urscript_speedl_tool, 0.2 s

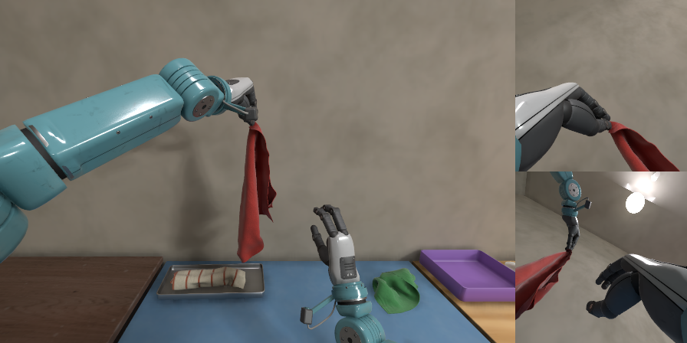R 137 246 505, -24 -25 94, 12 -97 -23, 37, tips 15 21 124, 21 72 125, 4 73 125. L -14 18 573, 26 64 72, -22 77 -60, 0, tips 15 -39 125, 20 -52 126, 4 -47 125. Base. Head 0 14. Camera 1323, 0 25 97, 100 0 0

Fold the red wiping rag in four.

speedl(in_tool([0.033, -0.017, 0.006, 0.12, 0.03, 0.66]), a=5) # right
rq_move(164) # right
set_thumb([0.001, -0.005, 0.000]) # right
set_index([0.000, 0.002, 0.000]) # right
set_middle([0.000, 0.006, 0.005]) # right
speedl(in_tool([0.000, 0.000, 0.000, 0.00, 0.00, 0.00]), a=5) # left
rq_move(255) # left
set_thumb([0.000, 0.000, 0.000]) # left
set_index([0.000, 0.000, 0.000]) # left
set_middle([0.000, 0.000, 0.000]) # left
set_base([0.000, 0.000, 0.00])
set_head([0.00, 0.00])
